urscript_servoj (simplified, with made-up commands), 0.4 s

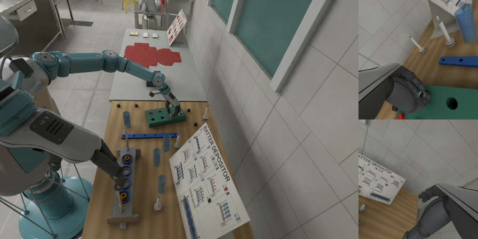R joints 121 31 -50 73 66 -114 32, 553 -250 542, 0 0 -100, 100 0 0, 96, tips 15 -12 123, 21 106 124, 4 106 125. L joints 76 60 -81 60 99 -39 -22, 607 475 63, 0 0 -100, -97 25 0, 14, tips 15 -31 124, 24 -60 125, 6 -60 126. Torso joints 261. Base. Camera 707 -406 856, -4 73 -69, 98 16 11
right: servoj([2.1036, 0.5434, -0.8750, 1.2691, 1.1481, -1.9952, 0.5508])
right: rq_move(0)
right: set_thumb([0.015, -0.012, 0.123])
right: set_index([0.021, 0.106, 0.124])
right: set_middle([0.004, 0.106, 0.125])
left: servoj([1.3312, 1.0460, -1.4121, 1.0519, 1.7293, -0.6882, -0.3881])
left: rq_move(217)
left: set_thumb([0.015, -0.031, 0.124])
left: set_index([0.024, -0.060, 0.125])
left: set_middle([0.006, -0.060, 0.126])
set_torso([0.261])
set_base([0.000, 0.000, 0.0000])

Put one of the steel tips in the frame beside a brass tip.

right: servoj([2.1005, 0.5442, -0.8753, 1.2711, 1.1479, -1.9937, 0.5516])
left: servoj([1.3918, 1.0683, -1.4593, 1.0855, 1.7330, -0.7064, -0.3585])
left: rq_move(254)
left: set_thumb([0.016, -0.041, 0.121])
left: set_index([0.023, -0.055, 0.124])
left: set_middle([0.006, -0.054, 0.124])
set_torso([0.262])
